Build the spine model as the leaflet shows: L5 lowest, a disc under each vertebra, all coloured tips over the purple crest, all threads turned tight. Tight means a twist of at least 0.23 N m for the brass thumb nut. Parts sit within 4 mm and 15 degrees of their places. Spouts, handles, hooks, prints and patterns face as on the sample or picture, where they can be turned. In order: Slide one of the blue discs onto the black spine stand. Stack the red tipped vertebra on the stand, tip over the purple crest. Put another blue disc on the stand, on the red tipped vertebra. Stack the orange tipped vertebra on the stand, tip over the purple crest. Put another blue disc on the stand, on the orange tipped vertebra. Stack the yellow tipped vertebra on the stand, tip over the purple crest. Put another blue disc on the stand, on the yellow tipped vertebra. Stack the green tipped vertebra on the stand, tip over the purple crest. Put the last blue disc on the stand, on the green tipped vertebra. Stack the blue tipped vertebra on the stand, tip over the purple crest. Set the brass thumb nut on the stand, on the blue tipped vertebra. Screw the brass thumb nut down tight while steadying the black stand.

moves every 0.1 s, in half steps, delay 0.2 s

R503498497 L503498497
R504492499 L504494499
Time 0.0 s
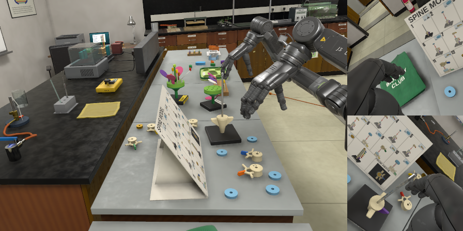C524 R565586549500600500402500482096t515488623i521606624m504606625r487607622l472604602e634593584 L559578432500600500598500518096t515512623i521394624m504394625r487393622l472396602e619556371

R504484499e499492499 L504484499e491502505
R506470500e500482500 L507470499e490498507
R506460497500500503500e500470500 L507458499500500503500e491488508
R506450497e499462499 L506450497e494478511
R506442497e497452497 L504442499e495472515
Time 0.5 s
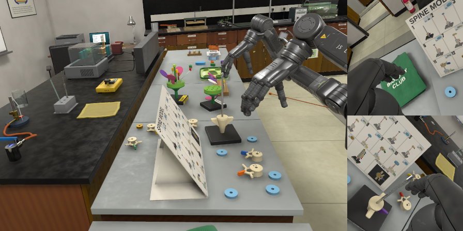C524 R565581550500600500402500482096t515488623i521606624m504606625r487607622l472604602e634589583 L560572433500600500598500518096t515512623i521394624m504394625r487393622l472396602e617555371

R503442500e499448496 L503444497e498468515
R501448499e501450499 L501450499e501466513
R500452497e501454499 L500454497e502466511
R500456497e501456499 L501458499e501468510
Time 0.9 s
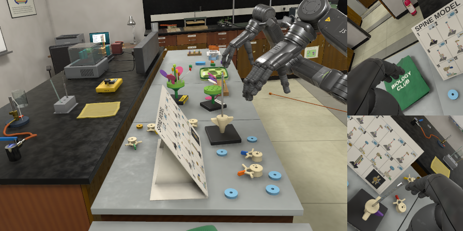C524 R566571550499600500402499482096t515488623i521606624m504606625r487607622l472604602e633579583 L560562433499600500598501518096t515512623i521394624m504394625r487393622l472396602e617549374

R501454499e503456500 L501456499e501466510
R503452497e501454499 L501450499e502464511
R503456497e501458499 L501456499e501466510
R501458499e501458499 L502460496e500468508
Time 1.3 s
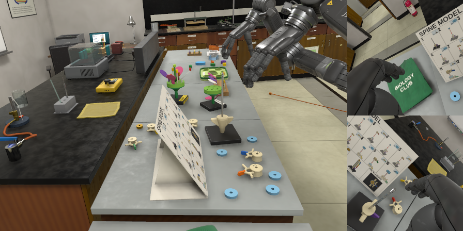C524 R565562550499600500402499482096t515488623i521606624m504606625r487607622l472604602e634570582 L560553433499600500598501518096t515512623i521394624m504394625r487393622l472396602e618542376

R500456497e500458497 L502458496e500466508
R500454497e497458497 L500456497e500466511
R502458496501500499500e497462497 L501460499e498468510
R501458499e499462499 L501460499e497470508
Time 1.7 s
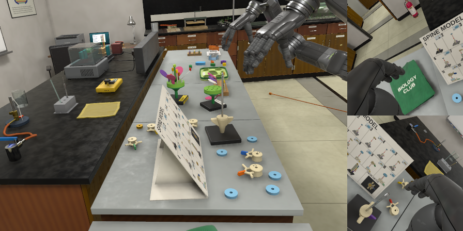C524 R565553550499600500402499482096t515488623i521606624m504606625r487607622l472604602e633561582 L560545433499600500598501518096t515512623i521394624m504394625r487393622l472396602e618535377

R500454497e497460497 L500456497501500499500e497468511
R500458497e499464499 L500458497e497470511
R502460496e496468498 L502462496e495472510
R503460497e496468498 L503462497e494474508
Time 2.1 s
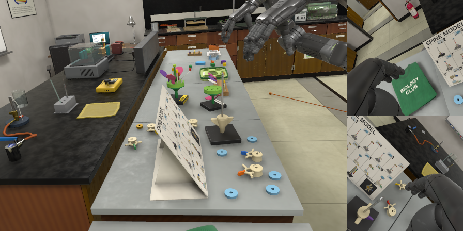C524 R565545550500600500402500482096t515488623i521606624m504606625r487607622l472604602e632553581 L559536433500600500598500518096t515512623i521394624m504394625r487393622l472396602e617529378

R503460497e496468498 L501462499e493474510
R501468499e500470500 L501468499e491478508
R501478499e497482500 L503478497e490492510
Re496496498 Le490504510
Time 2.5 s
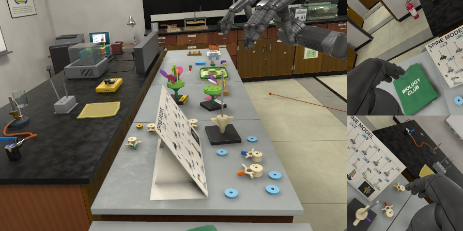C524 R565537549500600500402500482096t515488623i521606624m504606625r487607622l472604602e632547581 L559529433500600500598500518096t515512623i521394624m504394625r487393622l472396602e616524380

hold
hold
hold
hold
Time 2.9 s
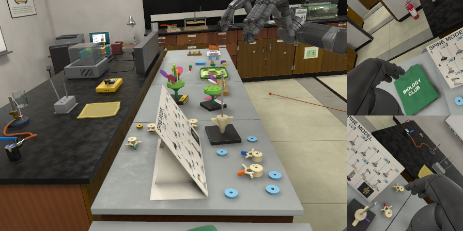C524 R564536550500600500402500482096t515488623i521606624m504606625r487607622l472604602e631546581 L559527432500600500598500518096t515512623i521394624m504394625r487393622l472396602e615525380

hold
Rm500499500
Ri498500500m500485500r500492501l500499501
R503496497i496500500m500453485r500462496l502480507
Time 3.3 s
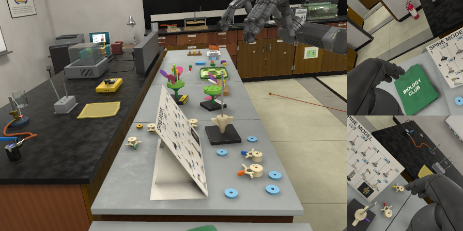C524 R565536550500600500402500482096t515488623i521606624m504606625r487607622l472604602e631546581 L559527432500600500598500518096t515512623i521394624m504394625r487393622l472396602e615525380

Ri495500500m501446465r502438471l505448498
Rm502460454r503448450l507439471
Ri498500500m502484466r503476452l505461452
Rl502488465
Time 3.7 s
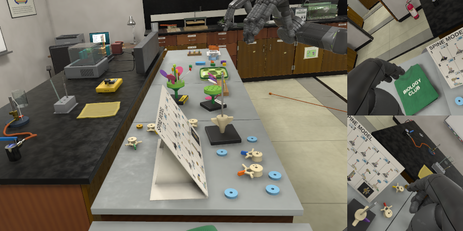C524 R565536550500600500402500482073t515488623i516604624m505548591r489544592l477550598e631546581 L559527433500600500598500518096t515512623i521394624m504394625r487393622l472396602e615525380

Rm501499495l500501484
hold
R504506496499502499500t500505501i500495501m500500499l500501497
R506522495497504500500t500511502i500489502
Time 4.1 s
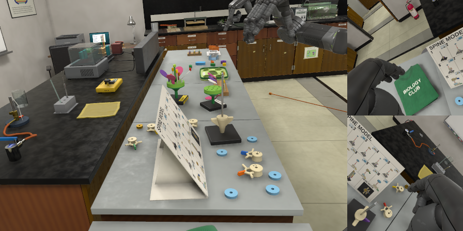C524 R565536550500600500402500482072t515488623i515606624m507544575r490540567l478539561e631546581 L559527432500600500598500518096t515512623i521394624m504394625r487393622l472396602e615525380

R507550490494508500500t500512501i500489501
R512576486492514500500t500511499i500487495
R516596482489522500500t500510493i500489490
R518608481486526500500t500511487i500492489
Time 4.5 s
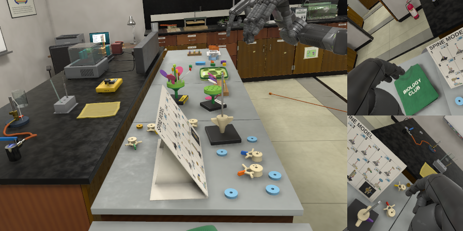C524 R566548547500600496401500489047t515503624i515587623m506544574r490540566l478539560e638549584 L559527432500600500598500518096t515512623i521394624m504394625r487393622l472396602e615525380

R516612479483528499500t500508488i500496492
R515614481483530499500t500503493i500497494
R513612479483532502500t500502498i500497498
R513614479481534504500t500501497i500499498
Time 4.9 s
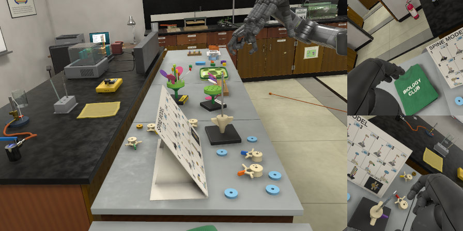C524 R568569544499599486400500507034t516513612i516581612m506544574r490540566l478539560e654550589 L559527433500600500598500518096t515512623i521394624m504394625r487393622l472396602e615525380

R515616481481534504500
R515614481481534506500t500500499e527496502
R515612481481536506500 L501498499
R513612479483536508500
